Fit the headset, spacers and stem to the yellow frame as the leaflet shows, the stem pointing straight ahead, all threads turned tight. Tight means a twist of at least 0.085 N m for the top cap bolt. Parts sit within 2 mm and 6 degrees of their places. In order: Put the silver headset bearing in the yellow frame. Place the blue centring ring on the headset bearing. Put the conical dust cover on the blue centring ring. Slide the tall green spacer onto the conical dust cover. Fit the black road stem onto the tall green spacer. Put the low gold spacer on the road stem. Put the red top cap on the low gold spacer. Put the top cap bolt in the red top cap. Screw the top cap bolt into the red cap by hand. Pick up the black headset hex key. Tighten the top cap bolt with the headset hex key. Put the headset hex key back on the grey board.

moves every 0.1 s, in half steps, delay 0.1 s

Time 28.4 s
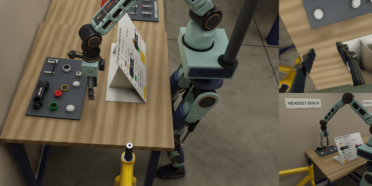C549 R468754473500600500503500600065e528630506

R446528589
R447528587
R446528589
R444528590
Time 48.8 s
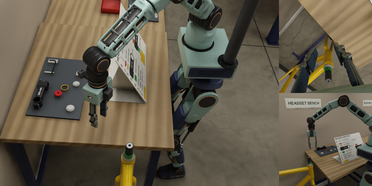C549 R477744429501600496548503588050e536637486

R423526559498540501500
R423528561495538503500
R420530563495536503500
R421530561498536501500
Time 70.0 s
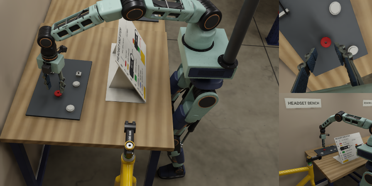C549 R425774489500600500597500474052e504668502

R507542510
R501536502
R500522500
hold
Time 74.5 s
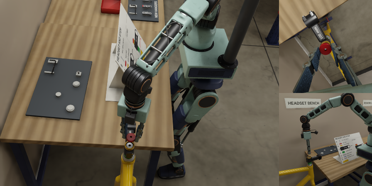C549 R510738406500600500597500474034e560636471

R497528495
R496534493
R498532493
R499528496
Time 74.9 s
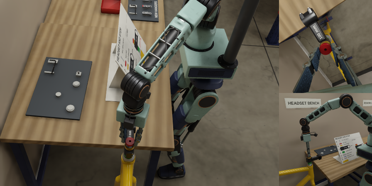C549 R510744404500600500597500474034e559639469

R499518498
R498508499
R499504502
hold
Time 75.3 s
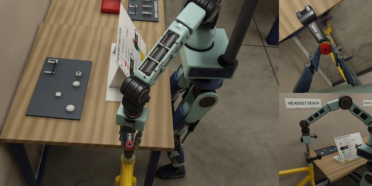C549 R510747404500600499597500474034e559641468

hold
R500502500502500501513
hold
R500502500
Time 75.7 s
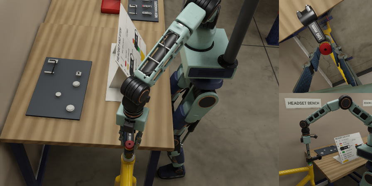C549 R510747404500600500597500474035e559641468

hold
hold
hold
R499476504
R495454511500496500479
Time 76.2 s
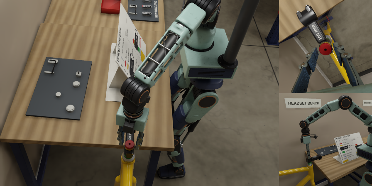C549 R509747404500600500597500474047e559641467

R479454538500484500500
R463470566501470498500
R453486585501462498500
R451500592500458500500
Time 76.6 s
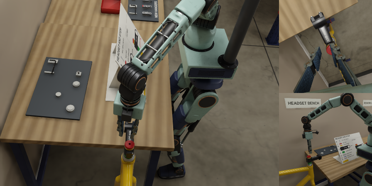C549 R506740410499600500598501482028e558635474

R452512590500460500500
R450516590500462500500
R449520592500460500500
R452524590500458500500
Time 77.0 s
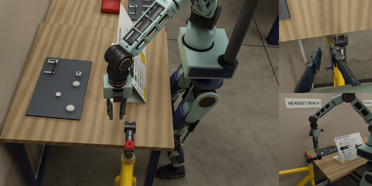C549 R494741432500600500599500516026e551628484

R452526588500456500500
R452528588502454501500
R452530590502454501500
R452534590500456500500
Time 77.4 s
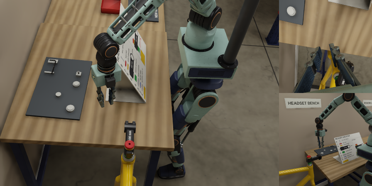C549 R484746452500600500588500548026e544627493

R452534588500456500500
R452534588500458500500
R453532586499458502500
R452532588499458502500
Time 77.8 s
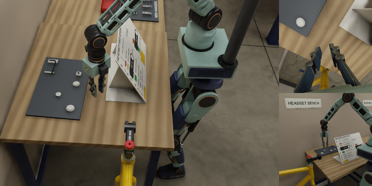C549 R473754471501600500568500574026e534628501

R452534588500458500500
R450534588500458500500
R450532588499458502500
R452532590501458502500
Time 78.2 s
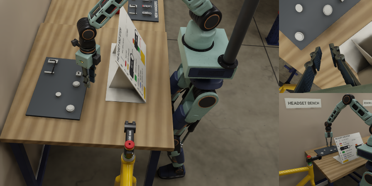C549 R462761491501600500541500591026e524632511

R452534588502458501500
R450534588500458500500
R456532583499460502500
R460528576499464502500
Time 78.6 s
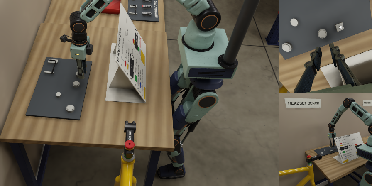C549 R452769510501600500510500600026e514639523

R469522558499472502500
R479514538500482500500
R491506518502490501500
hold
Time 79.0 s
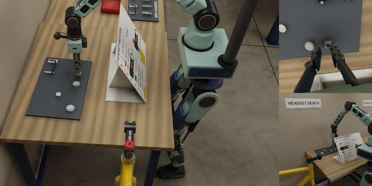C549 R445774523501600499488501599026e509644532

R500500500
hold
hold
R504512501
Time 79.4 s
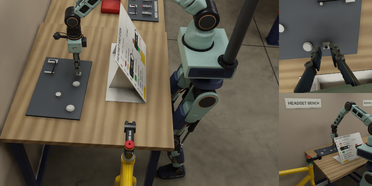C549 R444774524500600500486500599026e509645532

R510526503
R508532502
R502528501
R500518500
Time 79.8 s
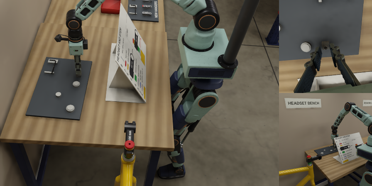C549 R446778524500600500486500599026e508646532

hold
hold
hold
hold
R500500500500500500474
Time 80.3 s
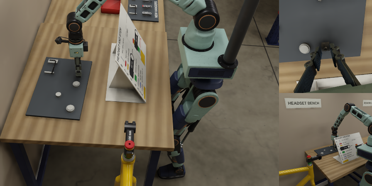C549 R446781524500600500486500599026e507648532

hold
hold
hold
hold
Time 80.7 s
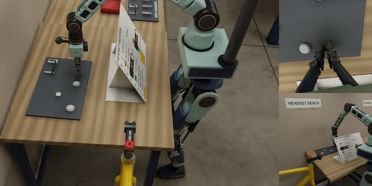C549 R446781524500600500486500599009e507648532

hold
R500496500
R500476500
R502454499
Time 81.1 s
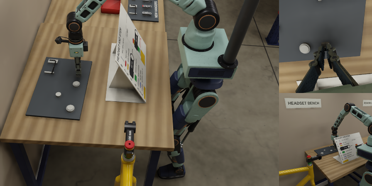C549 R446780524500600500486500599008e507648532

R507432491500498500500
R512424479500492500500
R524430453500472500500
R538448430501452498500
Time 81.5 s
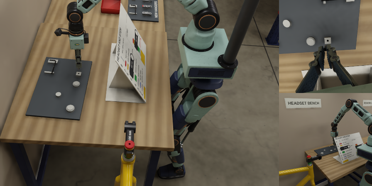C549 R448765521499600500481500598008e513639532

R544462419502444499500
R545468415500446500500
R546470411498446499500
R545472413500446500500
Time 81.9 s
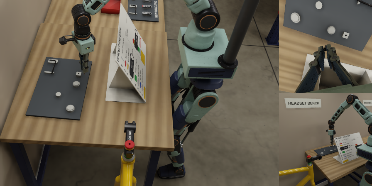C549 R457756503499600500443499582008e521631527

R547472414501446498500
R547470415501448498500
R545470415500446500500
R545472413498446499500
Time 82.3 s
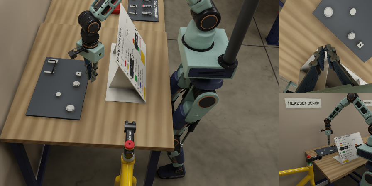C549 R466751486500600501418500557008e526627522

R545470413498446499500
R545470415500446500500
R547470414500446500500
R547472414501446498500
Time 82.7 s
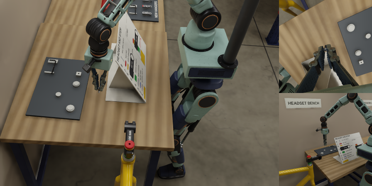C549 R478743465500600500401500513008e530625518

R545474413500446500500
R548478412498446499500
R548480410500446500500
R548484410500446500500
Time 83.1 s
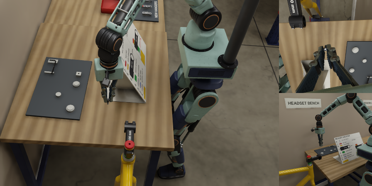C549 R488738446500600500404500472008e531626512

R548492410500444500500
R546494409498444499500
R546498409498446499500
R548504412498446499500
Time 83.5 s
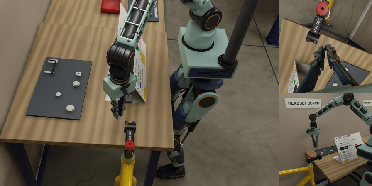C549 R498736428500600500421500439008e530631502

R547508415500448500500
R541510420500452500500
R532510436498464499500
R522508458498476501500
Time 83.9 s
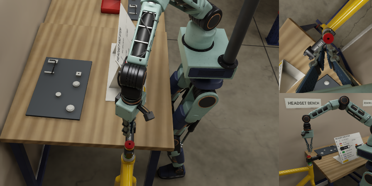C549 R509738407500600501454501411008e529639490

R512502480498486501500
hold
hold
hold
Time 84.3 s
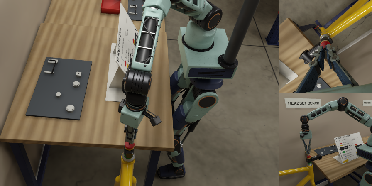C549 R511738404500600500462500407008e530642486

R495506503e491506504
R490512506
R492514506
R498512501
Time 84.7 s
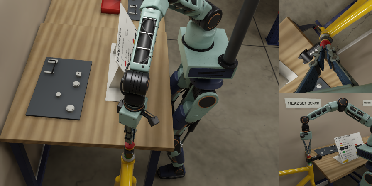C549 R510740404500600500462500407008e528643487

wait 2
R500500500
hold
R500502500
R500508500
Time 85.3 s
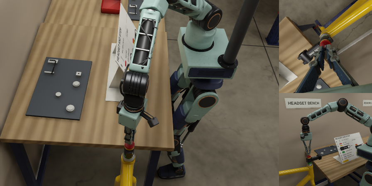C549 R510741404500600500462500407008e528643487

R498516499
R498520499
R500520500
R500514500
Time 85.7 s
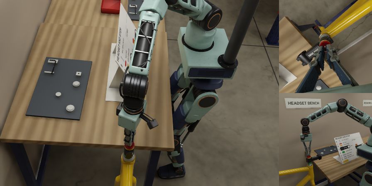C549 R509744404500600500462500407008e527645486

hold
hold
R498502501502544501500
R498504501500588500500
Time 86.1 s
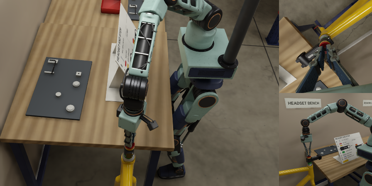C549 R510746404500600500462500407009e527645486

R498504501500602500500
R498504501500602500500
R498504499502604501500
R498504499502604499500
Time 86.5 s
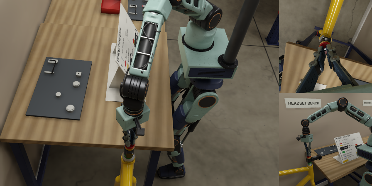C549 R510746404500600499411500454009e532642484

R498504499500604500500
R498504499500602500500
R496504499500604500500
R496504499500604500500
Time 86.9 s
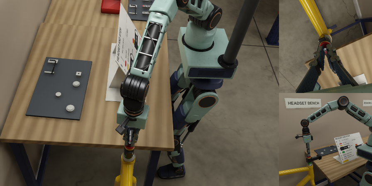C549 R510745404500600500404500529009e537641481

R496504499500604500500
R496504499500602500500
R496504499502604501500
R496504499502606501500
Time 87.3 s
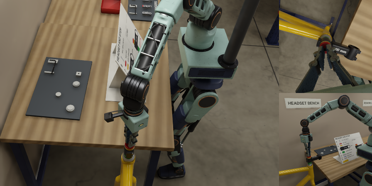C549 R510745404501600500452501588009e542639478

R496504499500606500500
R496504501500602500500
R498504501502604501500
R498506501502604501500
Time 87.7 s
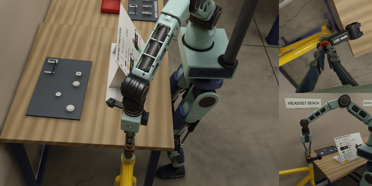C549 R510745404501600500527500596009e547639475

R498506501502604501500
R498506501502606501500
R499506502502604501500
R499506502502596501510
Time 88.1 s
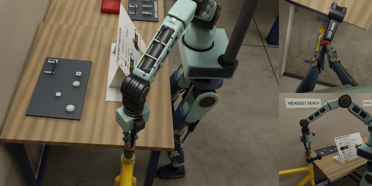C549 R510745404500600499587500549009e552639472

R499506502502560501507
hold
R500502500500504500500
hold
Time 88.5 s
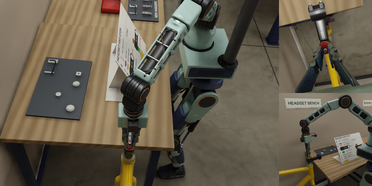C549 R510746404500600500600500505016e555640470

hold
R500502500500456500500
R500500500500414500500
R500500500500400500500
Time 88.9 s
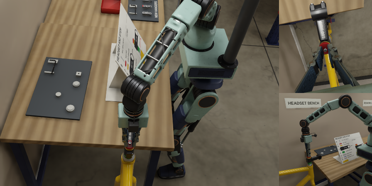C549 R510746404500600500598500518016e555639471

R500500500500398500500
R500500500500398500500
R500500500500398500500
R500500500500398500500
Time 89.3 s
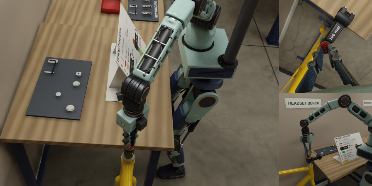C549 R510746404500600500559500580016e550639473

R500498500500398500500
R498498499500398500500
R498500499500398500500e470504517
R500500500500398500500
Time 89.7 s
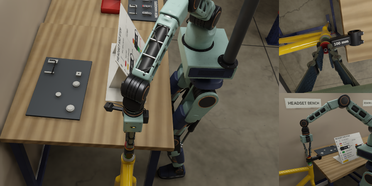C549 R510745404500600500486500599016e545639476

R500498500500398500500
R502498501500398500500
R500500500500398500500
R498500499500400500500
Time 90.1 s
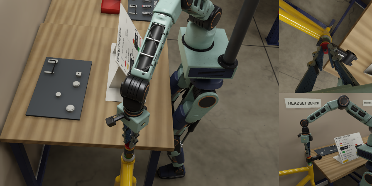C549 R510745404500600500421500561016e539640479

R498498499500398500500
R500498500500398500500
R500500500500400500500
R500500500500398500500
